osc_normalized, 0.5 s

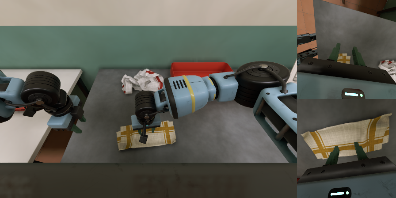R 373 9 50, 0 -1 -100, -15 99 0, 48. L 359 272 140, 0 1 -100, 100 0 0, 39. Base. Head 0 52. Camera 159 0 564, 62 0 -79, 0 -100 0

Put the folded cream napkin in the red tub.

[0.006, 0.006, -0.189, -0.002, -0.008, 0.058, 0.13, 0.000, 0.000, 0.000, 0.000, 0.000, 0.000, 0.30, 0.000, 0.000, 0.000, 0.000, 0.000]
